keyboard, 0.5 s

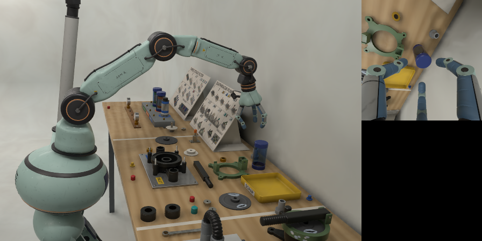R 330 442 1412, 25 97 4, 95 -25 17, 68, tips 0 -42 147, 36 21 147, -36 21 147. Base. Camera 641, 2 30 95, 100 -5 0

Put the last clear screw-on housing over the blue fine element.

> d14 f35 s10 q1
